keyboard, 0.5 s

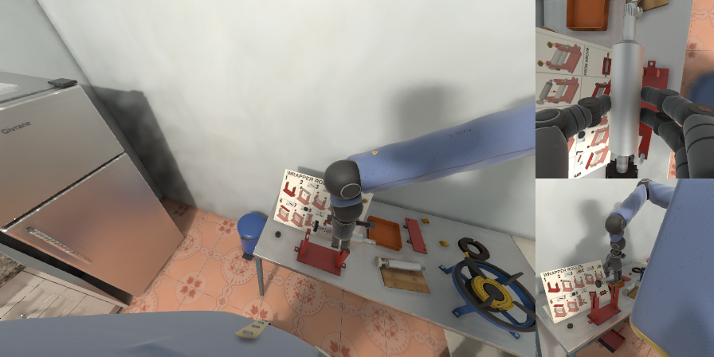R 277 621 341, 29 93 23, -31 32 -90, 32, tips 0 -27 175, 15 28 178, -15 28 178. Camera 877, 0 70 71, 100 0 0

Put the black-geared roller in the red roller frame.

> a34 f35 w11 i1 e1 x15 middle 0 -1 -1
